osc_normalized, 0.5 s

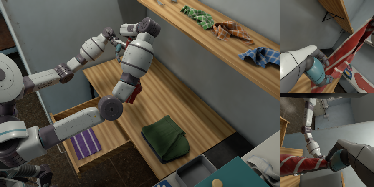R 849 72 1477, 43 61 -67, -73 67 14, 0, tips 15 53 153, 29 60 154, 7 65 156. L 861 171 1223, -47 -75 -46, -84 54 -1, 39, tips 22 -28 153, 30 -87 154, 6 -88 155. Base. Camera 235 -977 2212, 39 58 -71, 84 -54 2

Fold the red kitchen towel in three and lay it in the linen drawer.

[0.000, 0.000, 0.000, 0.000, 0.000, 0.000, 1.00, 0.000, 0.000, 0.000, 0.000, 0.000, 0.000, 0.000, 0.000, 0.000, -0.104, -0.159, -0.088, 0.000, 0.000, 0.000, 0.50, -0.001, -0.019, 0.003, 0.000, 0.008, 0.006, 0.000, 0.031, -0.002, 0.000, 0.000, 0.000]
